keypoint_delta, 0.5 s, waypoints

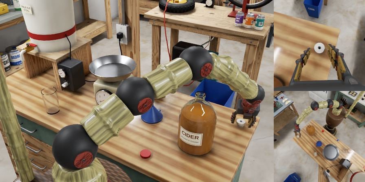R 492 932 1136, 10 89 45, 98 0 -22, 66. Base. Camera 974, -1 55 84, 100 2 0

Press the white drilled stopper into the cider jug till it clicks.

R501500507501501501501500501
